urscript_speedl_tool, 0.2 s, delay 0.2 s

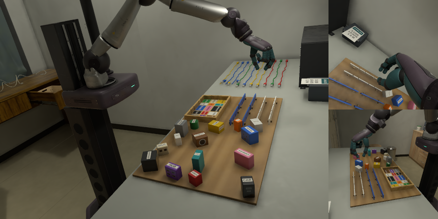R 354 309 999, 0 100 0, 88 0 -47, 17, tips 15 31 124, 24 62 126, 7 63 125, -10 40 67, -21 39 59. Base. Camera 1300, -7 40 92, 99 17 0

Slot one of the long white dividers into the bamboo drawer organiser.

speedl(in_tool([-0.002, -0.002, 0.089, 0.00, 0.00, 0.00]), a=5)
rq_move(210)
set_thumb([0.000, 0.000, 0.000])
set_index([0.000, 0.000, 0.000])
set_middle([0.000, 0.000, 0.000])
set_ring([0.000, 0.000, 0.000])
set_little([0.000, 0.000, 0.000])
set_base([0.000, 0.000, 0.00])
